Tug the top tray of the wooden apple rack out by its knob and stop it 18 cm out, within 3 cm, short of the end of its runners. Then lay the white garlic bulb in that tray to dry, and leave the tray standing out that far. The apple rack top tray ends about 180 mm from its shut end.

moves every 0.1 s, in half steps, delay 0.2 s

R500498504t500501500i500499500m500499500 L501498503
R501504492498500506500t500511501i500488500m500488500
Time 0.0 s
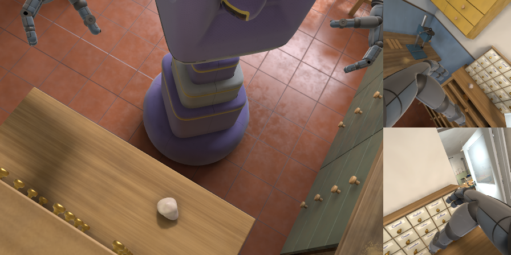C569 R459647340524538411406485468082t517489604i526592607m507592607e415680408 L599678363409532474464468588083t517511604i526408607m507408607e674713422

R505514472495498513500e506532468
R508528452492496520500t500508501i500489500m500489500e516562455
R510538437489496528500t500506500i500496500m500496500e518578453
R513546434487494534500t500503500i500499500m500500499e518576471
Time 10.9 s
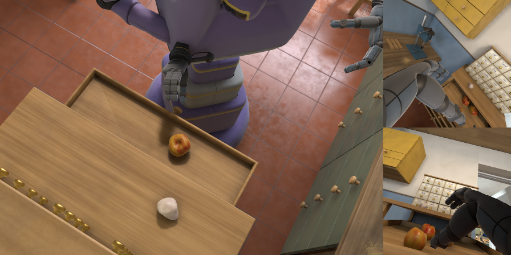C569 R512746358498538408460415465075t517495605i526586606m507586606e460757450 L599679363409532474464468588083t517511604i526408607m507408607e674713422

R498452439523516475500e564528396
R497456437523514475500e559516382
R497460437523514475500e555504376
R496464434523516475500e552490372
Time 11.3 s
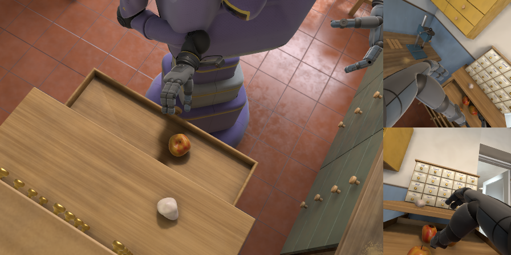C569 R512735345496553415441431459075t517495605i526586606m507586606e477764436 L599679363409532474464468588083t517511604i526408607m507408607e674713422

R493466431523516475500e562480387
R490470427523516475500e572474404
R492472428523516475500e573466413
R490474427523516475500
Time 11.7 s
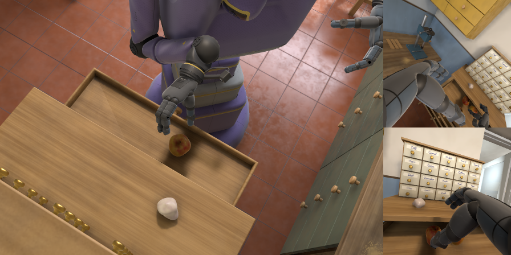C569 R511727329499569428423453457075t517495605i526586606m507586606e493762406 L599679363409532474464468588083t517511604i526408607m507408607e674713422

R489478425523516475500e551448415
R489480425523516475500e525442409
R487478424520516476500e518436415
R485478428520514478500e515434424
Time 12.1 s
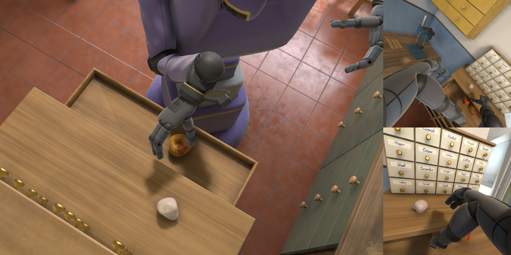C569 R510723312505580441411477461075t517495605i526586606m507586606e504751387 L599679363409532474464468588083t517511604i526408607m507408607e674713422

R489482440519512479500e513440439
R492486460512510485500
R495492479506506491500
hold
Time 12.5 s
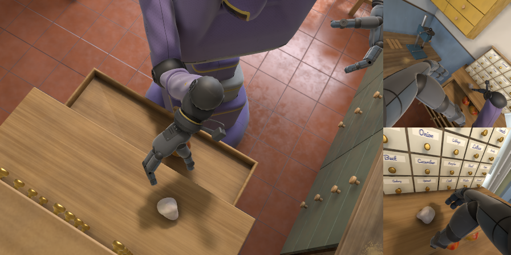C569 R508720299512586451405495468075t517495605i526586606m507586606e506741376 L599679363409532474464468588083t517511604i526408607m507408607e674713422

hold
hold
R499496502
R499498502
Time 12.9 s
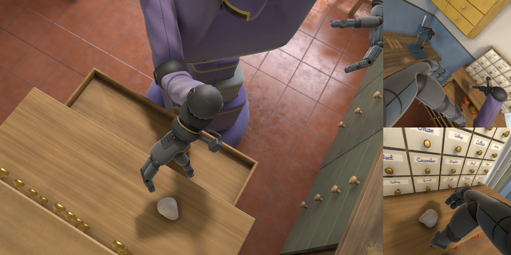C569 R508719296514587453405500470075t517495605i526586606m507586606e507738373 L599679363409532474464468588083t517511604i526408607m507408607e674713422

R497508490
R495522474
R493534463
R495540459500500500500
R499538465
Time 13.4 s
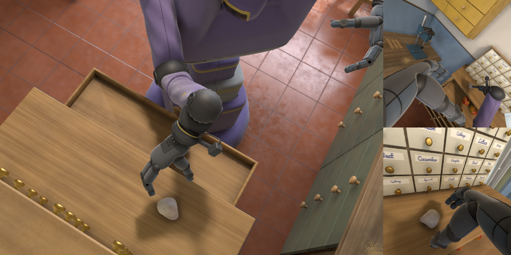C569 R507722293514587453405500470075t517495605i526586606m507586606e507738373 L599679363409532474464468588083t517511604i526408607m507408607e674713422

R501532475t500505500i500496500m500496500
R502528484t500505501i500497500m500498500
R503524488t500503500m500497500
R500514494t500506500i500496500m500498500
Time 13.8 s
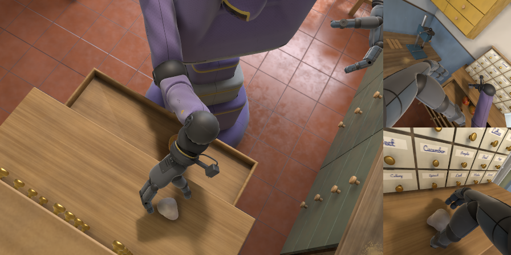C569 R507730285514587453405500470074t517496605i526585606m507585606e506738373 L599679363409532474464468588083t517511604i526408607m507408607e674713422

Rt500501500i500498500
R499498502
Rt500503500i500496500m500496500
Ri500495500m500495500
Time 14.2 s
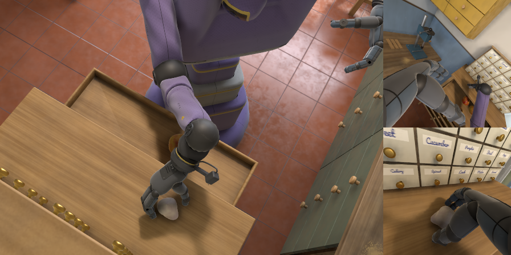C569 R508734283514587453405500470065t517501606i526581606m507581606e506738373 L599679363409532474464468588083t517511604i526408607m507408607e674713422

Ri500495500m500495500
Rt500504500i500495500m500495500
Rt500505500i500495500m500495500
Ri500495500m500495500
Rt500504500i500495500m500495500
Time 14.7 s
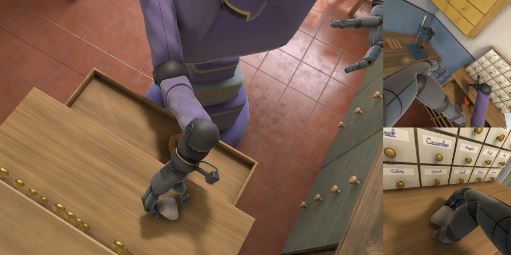C569 R508734283514587453405500470054t517505606i526575606m507575606e506738373 L599679363409532474464468588083t517511604i526408607m507408607e674713422

Rt500504500i500495500m500495500
Rt500504500i500495500m500495500
Rt500504500i500495500m500495500
Rt500504500i500495500m500495500
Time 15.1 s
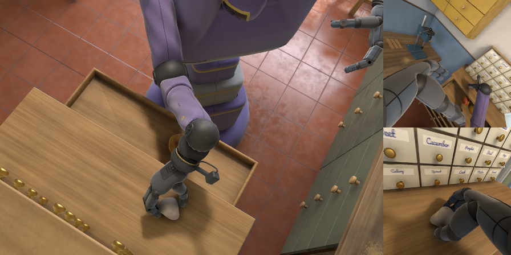C569 R508734283514587453405500470045t517509606i526570606m507570606e506738373 L599679363409532474464468588083t517511604i526408607m507408607e674713422

Rt500501500i500499500m500499500
Rt500509499i500495499m500498499
Rt501516498i500491498m500496499
Rt501520497i500488497m500494499
R502482507
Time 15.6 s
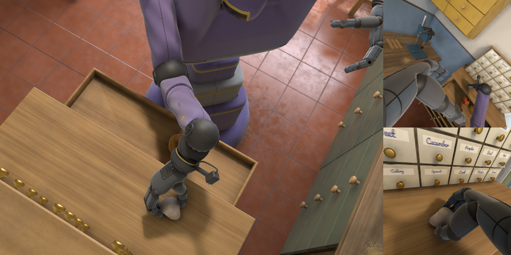C569 R508734283514587453405500470040t517511606i526567607m507567607e506738373 L599679363409532474464468588083t517511604i526408607m507408607e674713422

R504464512t501520496i500486496m500492498
R507450516t501519496
R509446516
R506462513
